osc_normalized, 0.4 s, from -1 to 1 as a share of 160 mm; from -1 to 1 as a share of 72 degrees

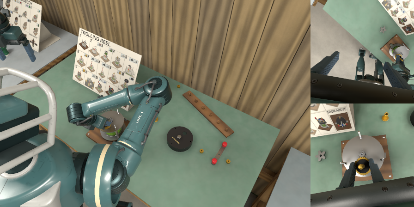R 368 -89 133, 47 -21 -86, -41 -91 0, 32. L 438 208 415, -1 0 -100, 0 -100 0, 110. Base. Camera -223 -403 990, 64 9 -77, 11 -99 -3

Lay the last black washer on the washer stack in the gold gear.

[-0.002, 0.001, 0.000, 0.002, 0.005, 0.000, 0.20, 0.000, 0.000, 0.000, 0.000, 0.000, 0.000, -1.00, 0.000, 0.000, 0.000]
